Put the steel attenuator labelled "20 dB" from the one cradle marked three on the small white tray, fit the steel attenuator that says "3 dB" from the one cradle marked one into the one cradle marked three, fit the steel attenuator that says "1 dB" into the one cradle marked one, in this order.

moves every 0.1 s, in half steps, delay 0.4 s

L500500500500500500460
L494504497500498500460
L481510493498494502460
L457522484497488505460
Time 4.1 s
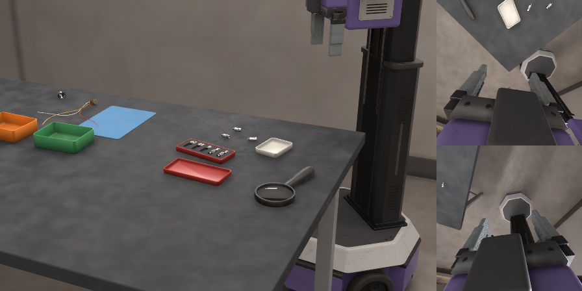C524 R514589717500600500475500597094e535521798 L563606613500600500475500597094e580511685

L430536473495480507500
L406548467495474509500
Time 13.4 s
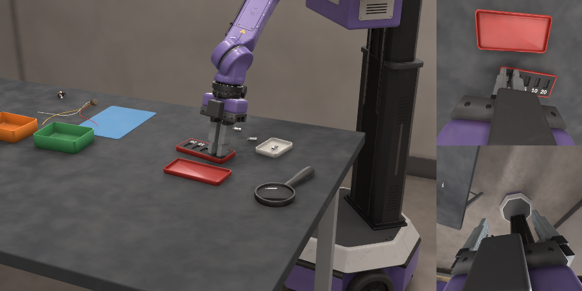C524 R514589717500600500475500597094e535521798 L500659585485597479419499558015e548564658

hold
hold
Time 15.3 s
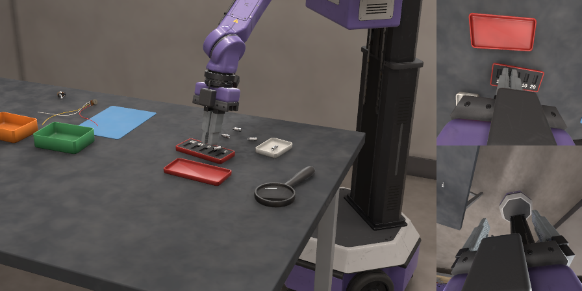C524 R514589717500600500475500597094e535521798 L496654588485596479419500558007e547562661

L510498515500540500500
L513498518500554500500
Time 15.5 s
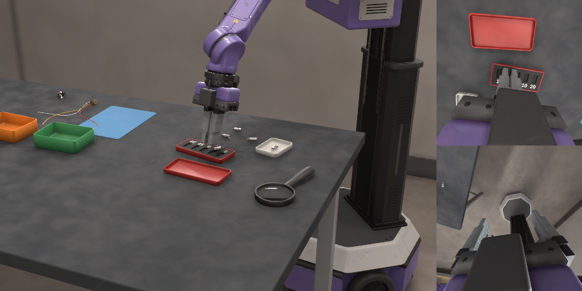C524 R514589717500600500475500597094e535521798 L496654588485596479419500558007e547562661

L513500520500554498500
L510500515500542498500
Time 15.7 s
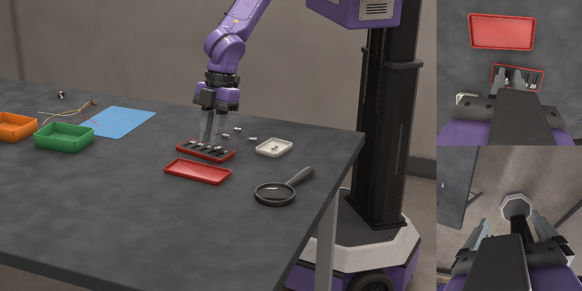C524 R514589717500600500475500597094e535521798 L496654589484596479420500561022e547562661

L505500509500526500500
hold
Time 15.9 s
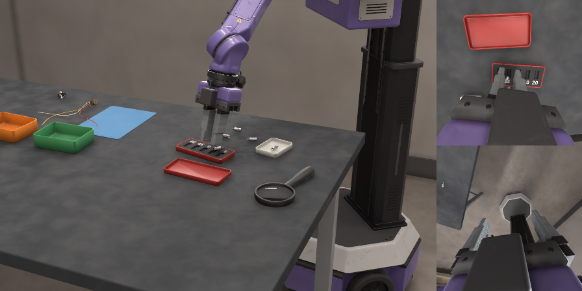C524 R514589717500600500475500597094e535521798 L497654590482596481428500570022e548560661

hold
hold
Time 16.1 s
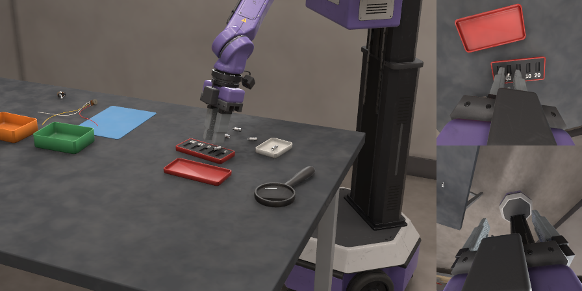C524 R514589717500600500475500597094e535521798 L498654591479597484441500581022e549557659

hold
L500508500502502500500
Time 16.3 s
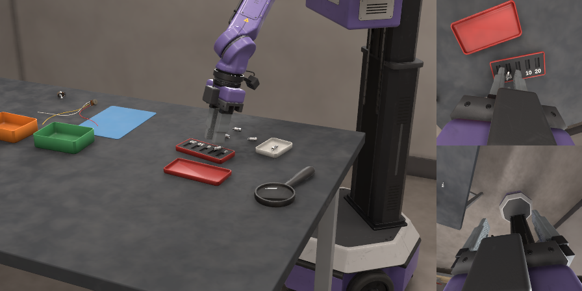C524 R514589717500600500475500597094e535521798 L498654592478596486447501585022e550555658

L500518500502506500500
L500524500
L500522500500506500500
L500516500
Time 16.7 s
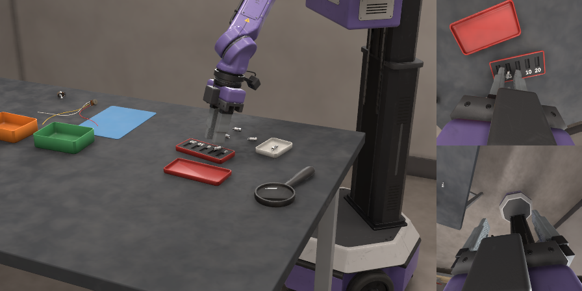C524 R514589717500600500475500597094e535521798 L498654592478596486447500585022e550555658

L500510502
hold
